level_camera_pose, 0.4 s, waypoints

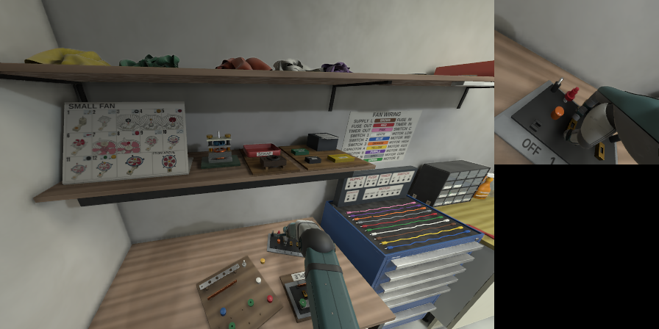R 233 839 759, -5 100 1, 18 0 98, 11, tips 15 29 125, 15 64 126, 6 45 63. Base. Camera 872, 0 39 92, 100 0 0
R558710440495600501518500598011t500500500i500500500m500500500 B500500500

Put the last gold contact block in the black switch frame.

R558710440495600501518500598016t500495500i500505500
